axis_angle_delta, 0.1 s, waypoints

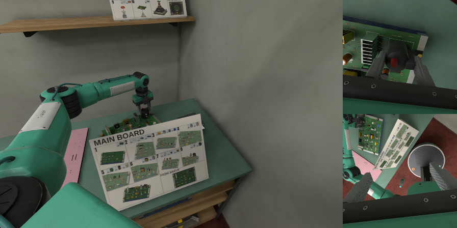R 459 76 1499, 8 18 -98, -4 -98 -19, 110. L 690 509 862, 0 1 -100, 89 -45 -1, 51. Base. Camera 131 41 1440, 68 35 -65, 45 -89 0

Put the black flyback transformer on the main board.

right position: 0.1 0.0 0.0; rotation: -0.96 0.22 0.16 0.5
left position: 0.0 0.0 -0.6; rotation: 0.45 -0.43 -0.78 0.4; gripper: 4.1
base: 0.0 0.0 0.0
